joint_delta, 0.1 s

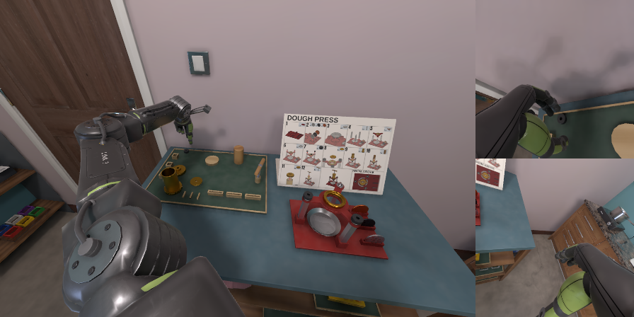R joints 61 69 -34 127 -110 95 -133, 422 -294 252, 0 0 -100, 100 0 0, 96, tips 15 -12 123, 21 106 124, 4 106 125, -13 107 122, -28 104 102. L joints 112 90 -119 63 66 -57 50, 364 779 119, 0 0 -100, -38 -93 0, 42, tips 15 -18 125, 24 -75 126, 6 -75 125, -10 -40 66, -22 -39 60. Torso joints 412. Base. Head 51 38. Camera 75 68 573, 50 61 -62, 77 -63 0

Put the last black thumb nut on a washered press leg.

R500500500500500500500500 L402434458339658625411501t500500500r500500500l500500500 B500500500
